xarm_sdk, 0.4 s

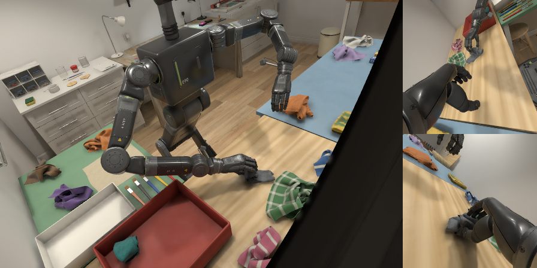R 415 -70 845, 30 43 -85, 47 71 52, 34, tips 16 26 123, 21 74 125, 4 76 125, -13 74 121, -28 76 109. L 346 244 969, 3 -7 -100, -37 92 -7, 62, tips 15 -8 124, 21 -85 125, 4 -85 125, -13 -86 122, -28 -88 110. Base. Camera 843 -561 1619, -63 44 -64, 68 72 -17
right.set_servo_cartesian([414.6, -70.2, 845.1, 148.4, 0.3, 145.9])
right.set_gripper_position(301)
right.move_thumb(15.6, 25.7, 123.1)
right.move_index(20.6, 73.5, 125.1)
right.move_middle(3.9, 75.9, 125.0)
right.move_ring(-12.7, 74.2, 121.4)
right.move_little(-27.9, 76.2, 109.4)
left.set_servo_cartesian([346.2, 244.1, 968.7, -175.9, -0.1, -158.0])
left.set_gripper_position(547)
left.move_thumb(15.1, -8.2, 124.2)
left.move_index(21.0, -84.9, 125.3)
left.move_middle(3.9, -85.1, 125.4)
left.move_ring(-12.7, -86.1, 121.9)
left.move_little(-28.0, -87.7, 109.7)
base.move(0.0, 0.0, 0.0)

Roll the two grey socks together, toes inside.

right.set_servo_cartesian([414.0, -71.3, 834.4, 155.8, 0.2, 145.9])
right.set_gripper_position(285)
right.move_thumb(14.8, 23.1, 124.1)
right.move_index(20.5, 72.4, 125.5)
right.move_middle(3.9, 73.7, 125.0)
right.move_ring(-12.7, 72.3, 121.4)
right.move_little(-27.9, 74.7, 109.4)
left.set_servo_cartesian([346.3, 244.3, 968.7, -175.9, -0.1, -158.0])
left.set_gripper_position(550)
left.move_thumb(15.2, -8.0, 124.2)
left.move_index(21.0, -85.1, 125.3)
left.move_middle(3.9, -85.2, 125.4)
left.move_ring(-12.7, -86.3, 121.9)
left.move_little(-27.9, -87.7, 109.7)
base.move(-0.1, 0.0, 0.0)
